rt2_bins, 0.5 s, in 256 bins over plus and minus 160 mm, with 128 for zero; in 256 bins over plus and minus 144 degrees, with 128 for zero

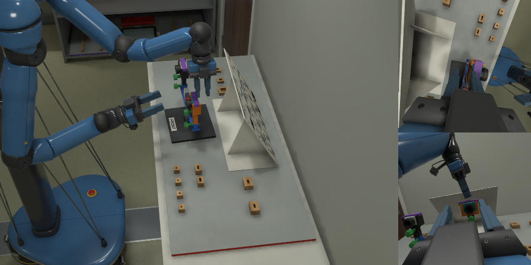R 444 -90 255, 95 7 30, 8 -100 -1, 60. L 603 -84 272, 2 -20 -98, -100 -8 0, 25. Base. Camera 422 -1391 1348, 9 71 -70, 99 -12 0

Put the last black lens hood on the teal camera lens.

0 126 128 130 128 128 128 91 128 128 128 128 128 128 93 128 128 128
